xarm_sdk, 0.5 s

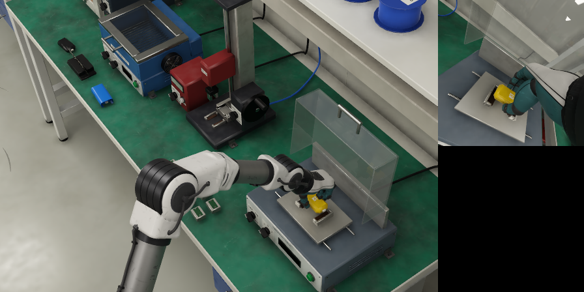R 442 -782 150, 0 0 -100, 0 -100 0, 36, tips 15 21 124, 23 71 125, 6 71 125, -10 43 56. Camera -471 16 1701, 59 -33 -74, -56 -83 -7
arm.set_servo_cartesian([441.9, -781.6, 150.4, 179.9, -0.1, 0.2])
arm.set_gripper_position(317)
arm.move_thumb(15.2, 20.6, 124.5)
arm.move_index(23.4, 71.5, 125.4)
arm.move_middle(6.4, 71.4, 125.2)
arm.move_ring(-10.1, 43.0, 56.1)

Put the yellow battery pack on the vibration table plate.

arm.set_servo_cartesian([442.7, -780.5, 127.7, 179.9, -0.1, 0.2])
arm.set_gripper_position(186)
arm.move_thumb(16.3, 38.7, 120.4)
arm.move_index(22.4, 62.1, 123.5)
arm.move_middle(6.0, 62.0, 122.4)
arm.move_ring(-10.1, 42.2, 56.8)
